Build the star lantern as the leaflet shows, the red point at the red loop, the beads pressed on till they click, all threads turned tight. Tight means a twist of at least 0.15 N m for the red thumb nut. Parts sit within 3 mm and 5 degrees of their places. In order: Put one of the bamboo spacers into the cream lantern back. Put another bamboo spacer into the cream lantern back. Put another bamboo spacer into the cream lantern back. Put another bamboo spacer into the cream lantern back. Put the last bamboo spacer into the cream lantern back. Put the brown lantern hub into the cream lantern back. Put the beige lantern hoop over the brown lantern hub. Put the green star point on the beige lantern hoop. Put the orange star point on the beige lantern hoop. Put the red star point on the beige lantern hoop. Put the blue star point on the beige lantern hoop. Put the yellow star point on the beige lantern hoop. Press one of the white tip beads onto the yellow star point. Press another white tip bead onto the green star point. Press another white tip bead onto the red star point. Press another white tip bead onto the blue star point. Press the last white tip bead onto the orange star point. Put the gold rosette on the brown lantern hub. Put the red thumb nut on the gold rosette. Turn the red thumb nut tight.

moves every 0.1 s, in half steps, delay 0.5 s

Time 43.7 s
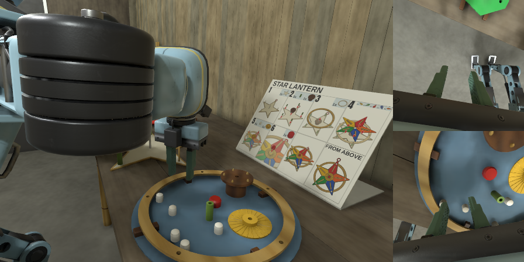C518 R497569373501600501589500454037e479508298 L360550507500600500558500418040e284504513

R500500500
hold
hold
R500510500
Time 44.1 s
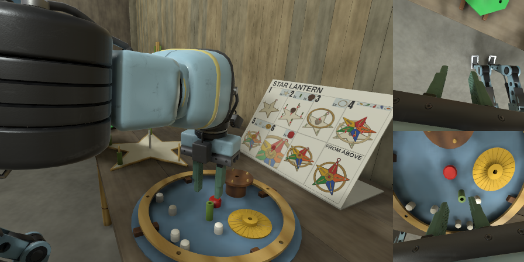C518 R511571361501600501586500449037e474507293 L360550507500600500558500418040e284504513

R500520500498500500500
R500530500
R500536500
R500534500
R500526500500500500463
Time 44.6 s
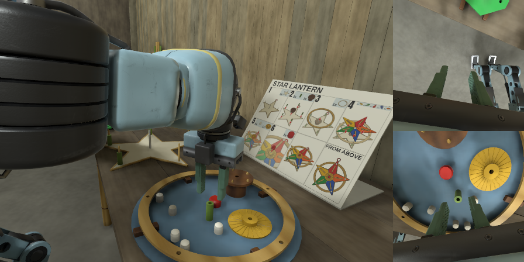C518 R512571360501600501586500448037e474507293 L360550507500600500558500418040e284504513

R498514500
hold
hold
hold
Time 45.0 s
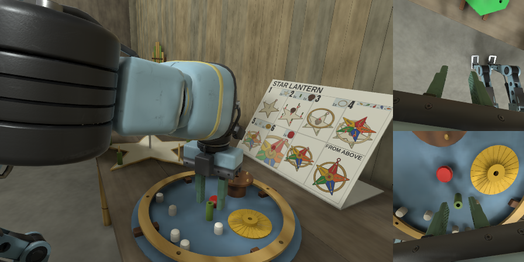C518 R511577360501600500586499448037e475507294 L360550507500600500557500418040e284504513

hold
R498482511500498500500
R494464526500496500500
R485452559500490500500
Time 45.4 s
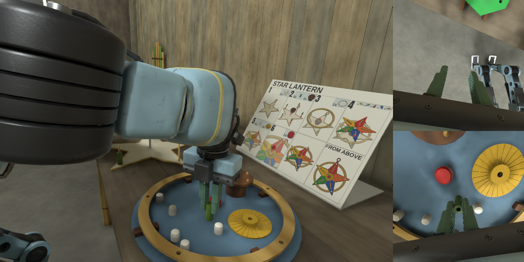C518 R511580360501600500586499448014e475507294 L360550507500600500557500418040e284504513

R476448590500486500500
R471454612500486500500
R469462619500486500500
R468472623500486500500
R466478623500486500500e561500611
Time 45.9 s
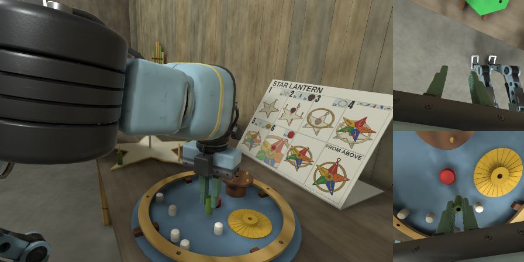C518 R511576363501600500586499450014e476507295 L360550507500600500558500418040e284504513

R466482623500484502500
R468484625500484500500
R468490623500486500500
R470492616502486500500
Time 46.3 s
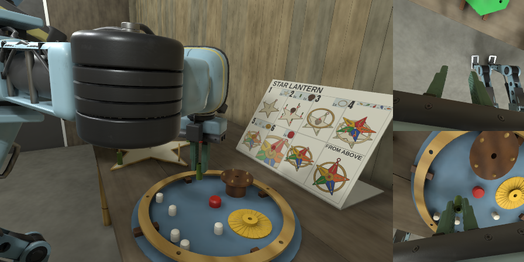C518 R505566385501600500591499459014e488509309 L360550507500600500558500418040e284504513

R476496588502490500500
R483498558502494500500e503496557
R492500529e501494529
hold
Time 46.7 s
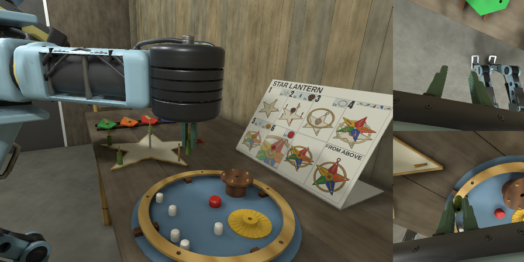C518 R497562411500600500595500469014e500510335 L360550507500600500558500418040e284504514

hold
hold
hold
hold
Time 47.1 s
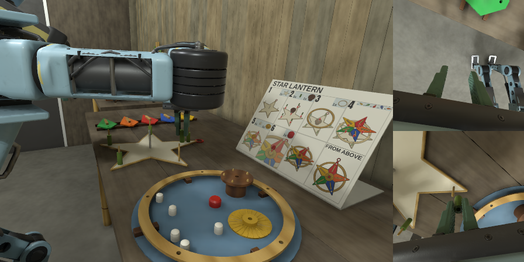C518 R492561431500600500597500477014e503510355 L360550507500600500557500418040e284504513

R493502498
R487506497
R489512498
R496518501
R500528500
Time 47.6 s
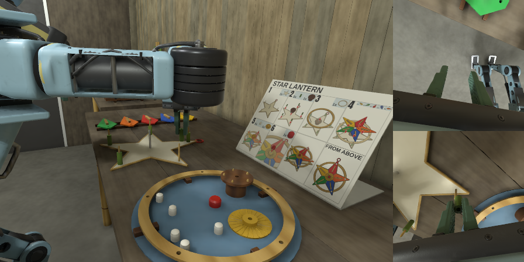C518 R492561432500600501597500477014e503510356 L360550507500600500557500418040e284504513

R500540500
R500554500
R500560502500498500500
R500552500
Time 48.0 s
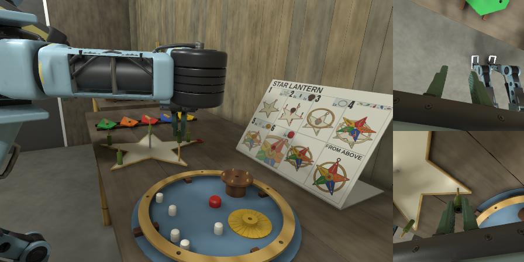C518 R490563432500600501597500477014e503510355 L360550507500600500558500418040e284504513

R500534500
R500516500
hold
hold
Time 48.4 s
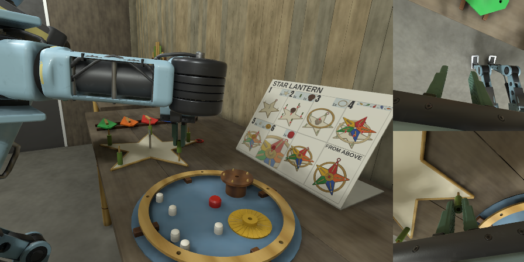C518 R490573432500600500597500477014e502514356 L360550507500600500558500418040e284504513

R500500500500500500520
hold
hold
hold
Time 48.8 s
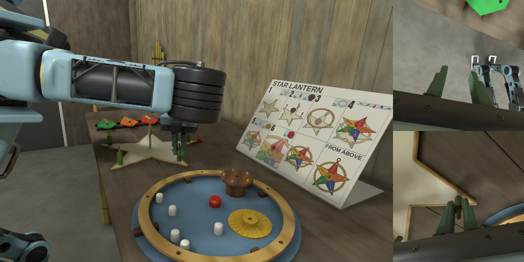C518 R490579432500600500597500478014e502518356 L360550507500600500558500418040e284504513

R500498500
R500484500
R500466500e502480500
R500450498500502500500e502474500
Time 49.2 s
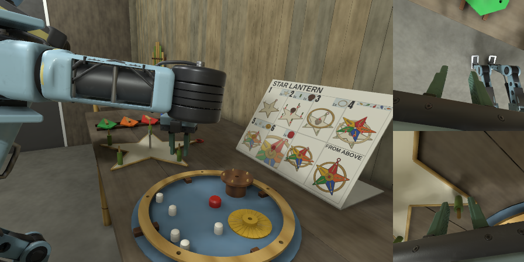C518 R490579432500600500597500478034e502518356 L360550507500600500558500418040e284504513

R503444495500502500540e502474491
R518446481500506500540
R536456461498510500540
R555474439500514500540
R570492424500516500535
